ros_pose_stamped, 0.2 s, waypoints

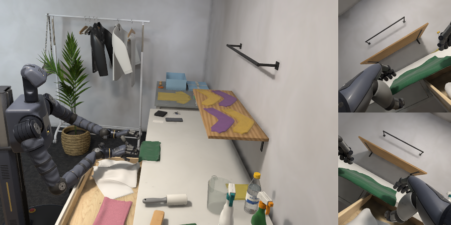R 617 -14 125, 78 10 -62, 63 -7 77, 65, tips 15 7 124, 21 87 125, 4 86 125, -12 87 121, -27 89 109. L 647 182 124, 73 -29 -62, -63 7 -78, 65, tips 15 -7 124, 21 -87 125, 4 -87 125, -13 -87 121, -27 -90 109. Base. Camera 472 -1645 1042, 21 91 -35, 98 -20 6
right_pose: {position: {x: 0.6172, y: -0.0145, z: 0.1252}, orientation: {x: 0.643, y: 0.630, z: 0.349, w: 0.260}}
right_gripper: {position: 0.0647}
right_thumb: {thumb_x: 0.0145, thumb_y: 0.0070, thumb_z: 0.1242}
right_index: {index_x: 0.0206, index_y: 0.0868, index_z: 0.1249}
right_middle: {middle_x: 0.0035, middle_y: 0.0865, middle_z: 0.1250}
right_ring: {ring_x: -0.0122, ring_y: 0.0875, ring_z: 0.1214}
right_little: {little_x: -0.0271, little_y: 0.0892, little_z: 0.1092}
left_pose: {position: {x: 0.6469, y: 0.1824, z: 0.1240}, orientation: {x: -0.565, y: 0.700, z: -0.380, w: 0.215}}
left_gripper: {position: 0.0645}
left_thumb: {thumb_x: 0.0149, thumb_y: -0.0071, thumb_z: 0.1244}
left_index: {index_x: 0.0213, index_y: -0.0866, index_z: 0.1253}
left_middle: {middle_x: 0.0037, middle_y: -0.0866, middle_z: 0.1253}
left_ring: {ring_x: -0.0127, ring_y: -0.0872, ring_z: 0.1214}
left_little: {little_x: -0.0275, little_y: -0.0899, little_z: 0.1090}
base: {forward: 0.0000, left: 0.0000, turn_left: 0.000}

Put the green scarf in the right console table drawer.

right_pose: {position: {x: 0.6243, y: -0.0103, z: 0.1211}, orientation: {x: 0.649, y: 0.615, z: 0.352, w: 0.276}}
right_gripper: {position: 0.0654}
right_thumb: {thumb_x: 0.0145, thumb_y: 0.0066, thumb_z: 0.1242}
right_index: {index_x: 0.0206, index_y: 0.0871, index_z: 0.1249}
right_middle: {middle_x: 0.0035, middle_y: 0.0873, middle_z: 0.1250}
right_ring: {ring_x: -0.0120, ring_y: 0.0877, ring_z: 0.1214}
right_little: {little_x: -0.0271, little_y: 0.0901, little_z: 0.1092}
left_pose: {position: {x: 0.6686, y: 0.1834, z: 0.1176}, orientation: {x: -0.529, y: 0.712, z: -0.407, w: 0.221}}
left_gripper: {position: 0.0662}
left_thumb: {thumb_x: 0.0149, thumb_y: -0.0069, thumb_z: 0.1244}
left_index: {index_x: 0.0213, index_y: -0.0874, index_z: 0.1253}
left_ring: {ring_x: -0.0127, ring_y: -0.0881, ring_z: 0.1214}
left_little: {little_x: -0.0274, little_y: -0.0899, little_z: 0.1091}
